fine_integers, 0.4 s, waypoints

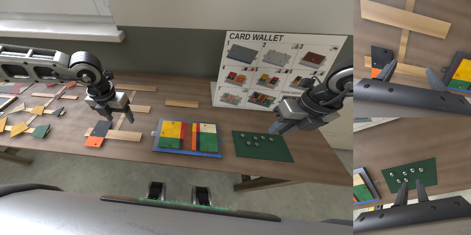R 338 -308 92, 0 0 -100, -2 -100 0, 21. L 352 245 64, 0 0 -100, -2 -100 0, 76. Base. Head 5 54. Camera 113 7 433, 58 6 -81, 10 -100 0
33757,-30760,9167,-31386,285,-8,2130,35228,24536,6441,31384,-303,63,7601,0,0,0,953,9427

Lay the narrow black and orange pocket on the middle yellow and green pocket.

33765,-30766,9209,-31396,285,-19,2130,34856,33705,5568,31435,-276,49,7601,-4,-6,-4,933,9416
